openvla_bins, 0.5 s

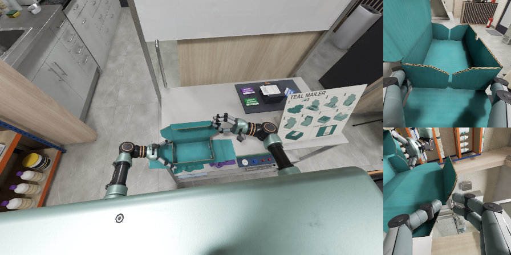R 110 -23 654, -98 -19 10, 4 -63 -77, 17, tips 0 -18 141, 12 16 143, -12 17 144. L -95 137 755, 92 10 39, 11 87 -49, 126, tips 0 80 143, 12 -68 148, -12 -68 148. Base. Head -7 60. Camera 754, 0 -49 -87

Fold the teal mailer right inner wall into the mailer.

181 126 128 128 118 111 89 128 117 131 128 141 131 128 140 131 128 128 128 128 128 128 234 128 128 128 128 128 128 128 128 128 128 128 128 128 128
